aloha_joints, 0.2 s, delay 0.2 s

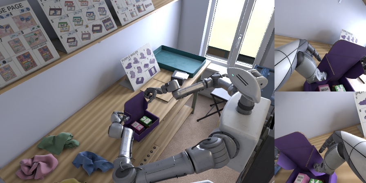R joints 39 58 -57 111 22 -21 114, 673 -123 161, 12 86 -50, 99 -12 3, 22, tips 14 24 134, 17 78 135, 7 47 80, -11 44 71. L joints 55 57 -70 103 61 -10 82, 698 79 161, -9 -86 -50, -99 12 -3, 23, tips 14 -24 134, 16 -78 135, 7 -47 80, -11 -43 71. Torso joints 718. Base. Camera 36 859 1172, 46 -64 -62, -82 -58 -1
[0.960, 0.986, -1.221, 1.795, 1.056, -0.182, 1.427, 0.22, 0.014, -0.024, 0.134, 0.016, -0.078, 0.135, 0.007, -0.047, 0.080, -0.011, -0.043, 0.071, 0.673, 1.014, -0.993, 1.933, 0.388, -0.363, 1.997, 0.21, 0.014, 0.024, 0.134, 0.017, 0.078, 0.135, 0.007, 0.047, 0.080, -0.011, 0.044, 0.071, 0.718, 0.000, 0.000, 0.000]

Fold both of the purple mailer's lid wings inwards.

[0.899, 0.929, -1.135, 1.810, 0.952, -0.258, 1.479, 0.21, 0.014, -0.024, 0.134, 0.017, -0.079, 0.135, 0.007, -0.047, 0.080, -0.011, -0.043, 0.071, 0.676, 0.959, -0.983, 1.936, 0.362, -0.417, 2.001, 0.22, 0.014, 0.024, 0.135, 0.017, 0.078, 0.135, 0.007, 0.047, 0.080, -0.011, 0.044, 0.071, 0.718, 0.000, 0.000, 0.000]
